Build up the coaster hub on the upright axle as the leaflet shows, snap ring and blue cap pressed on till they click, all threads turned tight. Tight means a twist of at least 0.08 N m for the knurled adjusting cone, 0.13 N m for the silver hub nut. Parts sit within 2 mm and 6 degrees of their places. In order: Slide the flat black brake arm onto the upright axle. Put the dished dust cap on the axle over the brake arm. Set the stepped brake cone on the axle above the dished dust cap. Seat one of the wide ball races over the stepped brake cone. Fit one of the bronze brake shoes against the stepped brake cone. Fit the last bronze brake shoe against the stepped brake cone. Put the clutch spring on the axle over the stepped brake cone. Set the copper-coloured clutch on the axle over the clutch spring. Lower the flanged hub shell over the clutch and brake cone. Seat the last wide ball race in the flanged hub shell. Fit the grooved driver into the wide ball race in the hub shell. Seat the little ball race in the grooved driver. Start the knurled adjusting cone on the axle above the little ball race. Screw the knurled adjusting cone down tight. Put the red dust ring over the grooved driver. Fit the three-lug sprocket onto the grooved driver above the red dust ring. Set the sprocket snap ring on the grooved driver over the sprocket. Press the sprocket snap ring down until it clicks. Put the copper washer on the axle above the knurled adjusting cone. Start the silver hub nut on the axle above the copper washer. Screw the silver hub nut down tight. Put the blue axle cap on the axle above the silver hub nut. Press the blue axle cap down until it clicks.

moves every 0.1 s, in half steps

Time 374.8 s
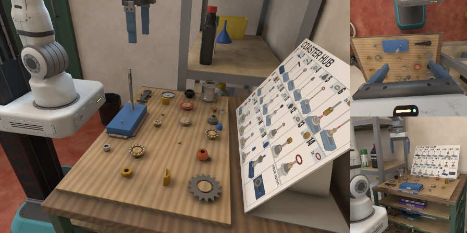C531 R477533407500600501515499599110e389459435

hold
R499502504
R501506513500502500500
R501516523500510503500
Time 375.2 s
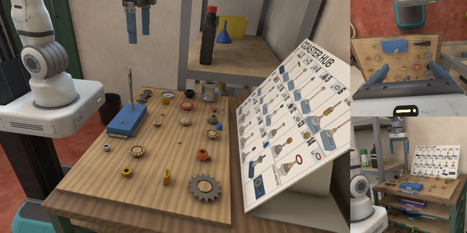C531 R477535409499600501516499599110e389459435

R501528530503520507460
R501532530503528510460
R502530526503532510460
R501526523505534511460
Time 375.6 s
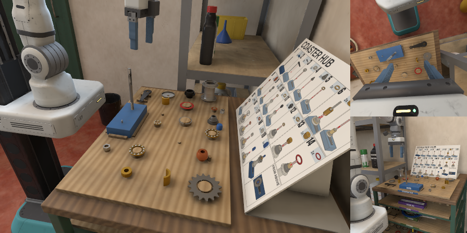C531 R477541415493600503537500593079e392459434

R500524522505536511464
R501526520505536511500
R501526520506534509500
R502526521509534509500
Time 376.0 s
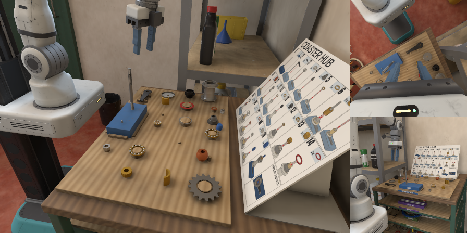C531 R477547420487599510561500579047e398459433

R500526522509534509500
R500526522509534509500
R501526520509536509500
R502524518508536506500
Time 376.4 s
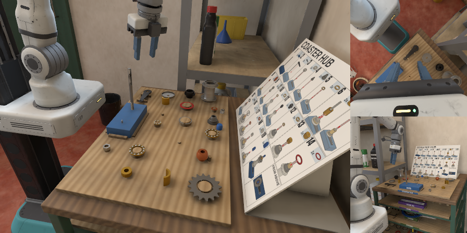C531 R477553424484597520580500560047e402460432

R501526520508534506500
R500526522511534505500
R501526520511534505500
R499526519511534505500
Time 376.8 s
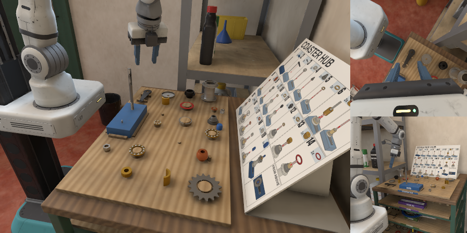C531 R477558429487594531593501537047e404460431

R501526520510536502500
R501526520510536502500
R500526517510534502500
R500528517512534501500
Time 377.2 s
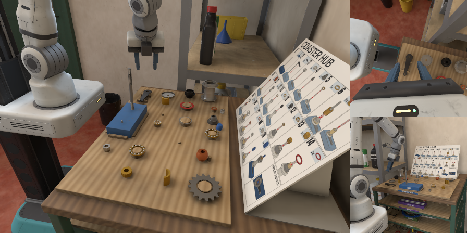C531 R477564433495591541599501511047e405460430

R501528520512534501500
R501532523510534500500
R502540526511534498500
R500544524508526499500
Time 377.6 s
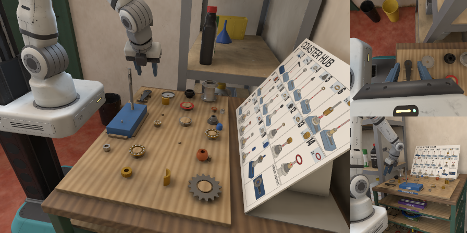C531 R477572438506587548599501486047e405460430

R500544522506516499500
R501536516503508500500
R500526507
R499516502
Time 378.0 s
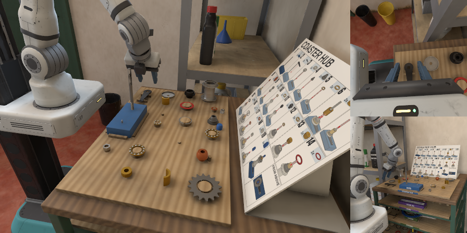C531 R477580441509586549598501481047e409461429

R500508500
hold
hold
R500500500
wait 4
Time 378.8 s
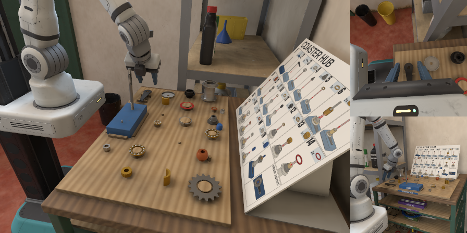C531 R477580441509587549598501481047e410461429

R498512499
R497524500
R497534500
R497536500
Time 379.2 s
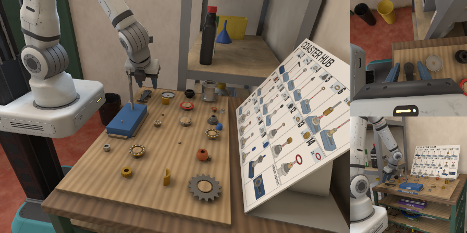C531 R477586441509587549598501481047e414462428

R498530499
R500520500
hold
hold
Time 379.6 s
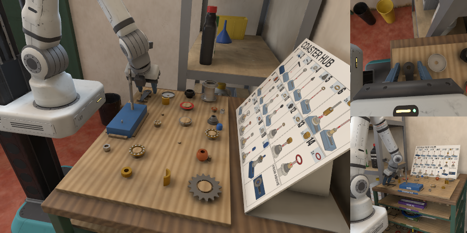C531 R477590441509587549598501481047e418464427

R500500500501500498480
hold
hold
hold
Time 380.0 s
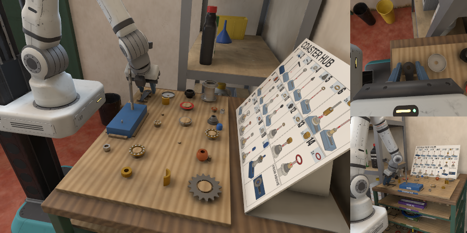C531 R477590441509586550598501481033e418464427

hold
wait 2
R498498499500500500496
hold
R500500500
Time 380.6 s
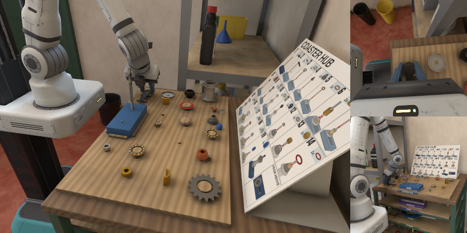C531 R477590441509586550598501481030e418464427

hold
hold
hold
R500490500
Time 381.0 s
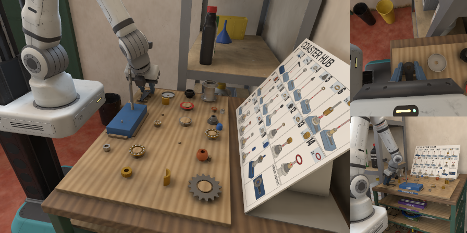C531 R477590441509586550598501481030e418464427

R500478500
R498462499
R498446496
R498424489
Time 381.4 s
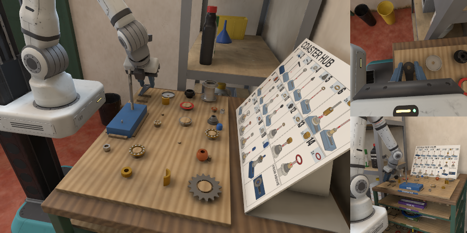C531 R477582440509586550598500481030e411462428

R497408481
R493400468
R491402454499500502500
R488408440
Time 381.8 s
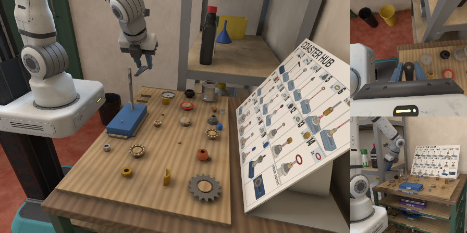C531 R476561433510586550598500481030e396459432

R489418429
R486434415
R486450405
R486470402
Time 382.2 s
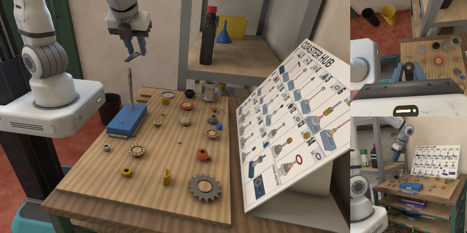C531 R473546415510586550598500481030e394459432

R487490408
R490514427
R494528449
R498530474
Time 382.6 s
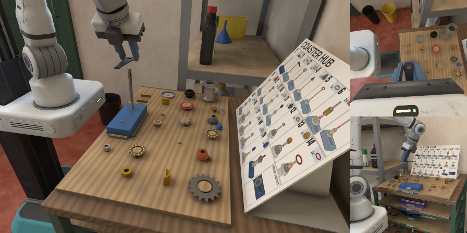C531 R471547399509586550598500481030e399460426

R499524492
R498514499
R500506500
R500504500
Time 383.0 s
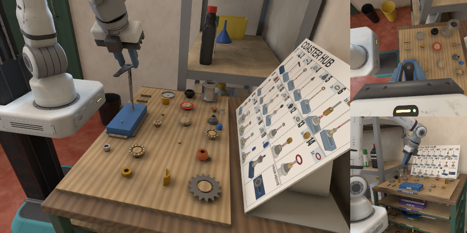C531 R470550398509586550598500481030e401460425

hold
hold
R500498500
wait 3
R500502500
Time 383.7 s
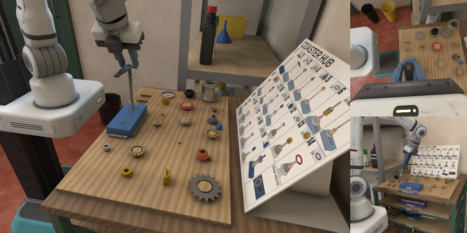C531 R470551398509586550598500481030e401460425

R502504501
R502506501
R500510500
R500514500
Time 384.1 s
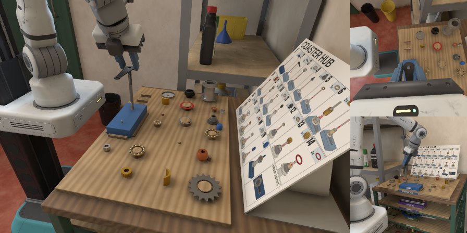C531 R471552398509586550598500481030e401460424

R500516500
R500526500
R500538500
R501554498
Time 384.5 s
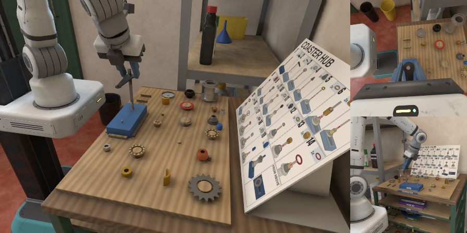C531 R471559398509586550598501481030e403461422

R500566500
R498572499501500498500
R498572499
R501564498
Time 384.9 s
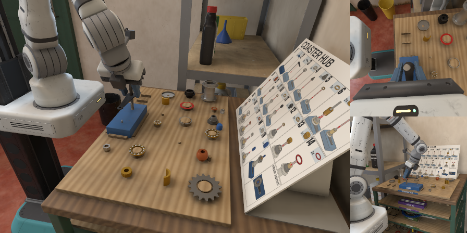C531 R470575398510586551598500481030e410463416

R500552500
R500538500
R500524500
R500516500
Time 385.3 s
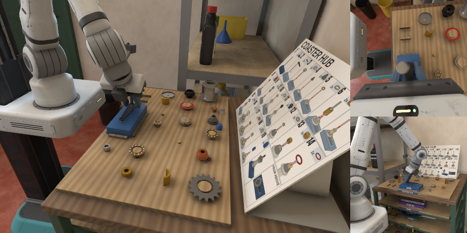C531 R470583398510586550598500481030e415465412

R500512500
R500508500
hold
hold
R500498500500500500510
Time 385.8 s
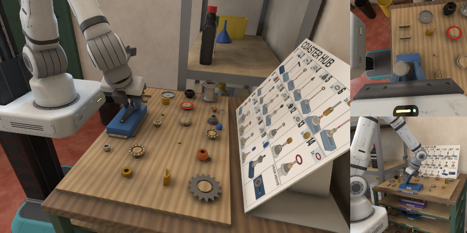C531 R470584398510586550598500481030e416466411

R500498500500500500509
hold
hold
hold
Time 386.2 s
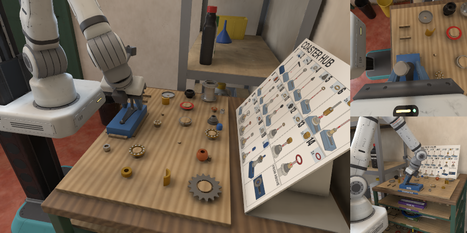C531 R470584398510586550598500481039e416466411

R500490500
R498474499500500500528
R497450500
R499430502
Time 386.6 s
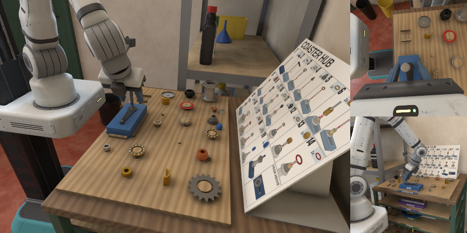C531 R470576398510586550598500481051e412464414

R499414502
R500408500
R502418504
R508436510
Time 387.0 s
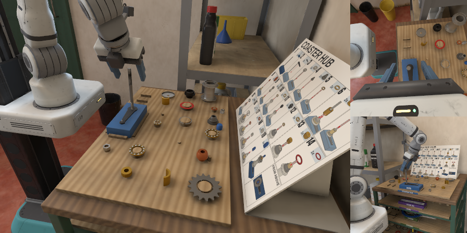C531 R471558399510586550598500481067e404461422

R519464528
R532490549
R543516567
R552536576500500500500
